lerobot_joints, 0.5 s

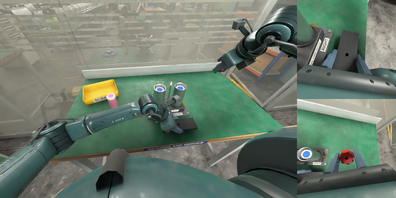R joints -34 92 54 124 -107 83 -158, 435 -418 248, 57 -19 -80, 12 -94 31, 41. L joints 59 2 -82 92 -112 56 -13, 338 -217 33, -8 -66 -74, -99 12 0, 58. Torso joints 319. Base. Head -14 45. Camera 109 -20 470, 69 -17 -70, -24 -97 0
{"right_j1.pos": -33.9, "right_j2.pos": 92.0, "right_j3.pos": 53.9, "right_j4.pos": 124.4, "right_j5.pos": -107.3, "right_j6.pos": 83.3, "right_j7.pos": -157.6, "right_grip.pos": 37, "left_j1.pos": 59.5, "left_j2.pos": 1.6, "left_j3.pos": -81.8, "left_j4.pos": 92.5, "left_j5.pos": -112.2, "left_j6.pos": 56.3, "left_j7.pos": -12.6, "left_grip.pos": 53, "t1.pos": 319.4, "forward.pos": 0.0, "left.pos": 0.0, "turn_left.pos": 0.0, "pan.pos": -14.1, "tilt.pos": 44.8}

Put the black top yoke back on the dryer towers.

{"right_j1.pos": -33.9, "right_j2.pos": 91.9, "right_j3.pos": 53.9, "right_j4.pos": 124.4, "right_j5.pos": -107.3, "right_j6.pos": 83.3, "right_j7.pos": -157.5, "right_grip.pos": 26, "left_j1.pos": 70.9, "left_j2.pos": -0.3, "left_j3.pos": -72.5, "left_j4.pos": 96.8, "left_j5.pos": -103.6, "left_j6.pos": 66.7, "left_j7.pos": -6.1, "left_grip.pos": 41, "t1.pos": 319.6, "forward.pos": 0.0, "left.pos": 0.0, "turn_left.pos": 0.0, "pan.pos": -14.0, "tilt.pos": 44.8}
